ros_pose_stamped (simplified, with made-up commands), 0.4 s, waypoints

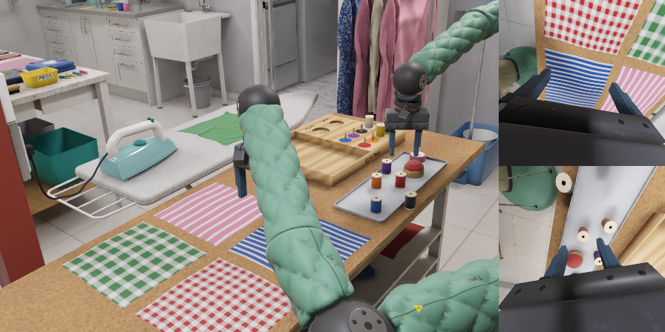R 541 -72 120, 0 -1 -100, 87 50 0, 54. L 639 451 182, 0 -1 -100, 100 -5 0, 110. Base. Camera 52 1203 706, 58 -70 -42, -79 -62 -5
right_pose: {position: {x: 0.5410, y: -0.0719, z: 0.1202}, orientation: {x: 0.501, y: 0.866, z: -0.004, w: 0.004}}
right_gripper: {position: 0.0537}
left_pose: {position: {x: 0.6390, y: 0.4514, z: 0.1820}, orientation: {x: 0.726, y: 0.688, z: -0.002, w: 0.002}}
left_gripper: {position: 0.1100}
base: {forward: 0.0000, left: 0.0000, turn_left: 0.000}

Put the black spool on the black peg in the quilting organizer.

right_pose: {position: {x: 0.4943, y: -0.0068, z: 0.1103}, orientation: {x: 0.500, y: 0.866, z: -0.003, w: 0.002}}
left_pose: {position: {x: 0.6391, y: 0.4514, z: 0.1816}, orientation: {x: 0.726, y: 0.688, z: -0.002, w: 0.002}}
